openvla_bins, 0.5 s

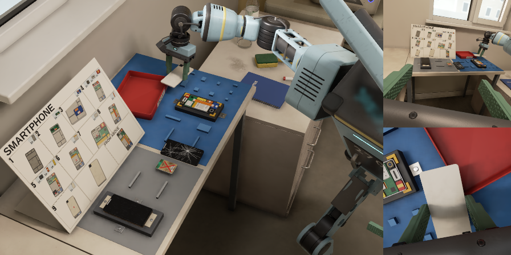R -53 -195 1640, -9 80 59, -83 -39 40, 60. L 346 241 929, -77 -40 50, 64 -48 60, 110. Base. Camera 1081, -1 -71 -71

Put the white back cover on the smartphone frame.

141 143 113 128 78 77 133 128 128 128 128 128 128 255 128 128 128
